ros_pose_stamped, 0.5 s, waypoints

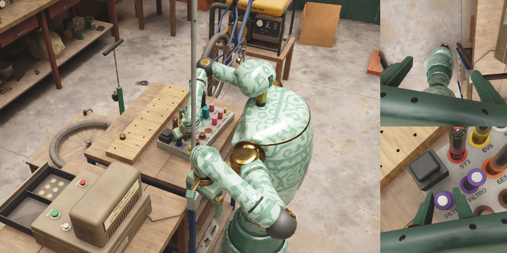R 440 -98 90, 44 -33 -84, -61 -79 0, 36. L 153 452 334, 0 -1 -100, 90 -43 0, 110. Base. Camera -83 1302 1390, 24 -73 -64, -95 -31 0
right_pose: {position: {x: 0.4405, y: -0.0982, z: 0.0900}, orientation: {x: 0.907, y: -0.308, z: 0.272, w: 0.091}}
right_gripper: {position: 0.0358}
left_pose: {position: {x: 0.1527, y: 0.4518, z: 0.3342}, orientation: {x: 0.847, y: 0.532, z: -0.001, w: 0.003}}
left_gripper: {position: 0.1100}
base: {forward: 0.0000, left: 0.0000, turn_left: 0.000}

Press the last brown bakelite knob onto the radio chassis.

right_pose: {position: {x: 0.4412, y: -0.0976, z: 0.1161}, orientation: {x: 0.910, y: -0.303, z: 0.269, w: 0.088}}
right_gripper: {position: 0.0347}
left_pose: {position: {x: 0.1524, y: 0.4517, z: 0.3339}, orientation: {x: 0.847, y: 0.532, z: -0.001, w: 0.003}}
